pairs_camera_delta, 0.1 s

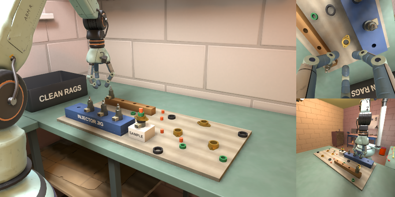R -197 -60 994, 2 95 32, -100 -1 7, 33, tips 0 -25 147, 21 12 147, -21 12 146. Base. Camera 398, -2 -94 -33

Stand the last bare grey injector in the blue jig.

position x=+15 y=-11 z=+50 rotation rx=+0.2 ry=+0.9 rz=+0.2 grip=+1 thumb thumb_x=+0 thumb_y=-1 thumb_z=+0 index index_x=+0 index_y=+0 index_z=+0 middle middle_x=-1 middle_y=+0 middle_z=+0 | base forward=+0 left=+0 turn_left=+0.0
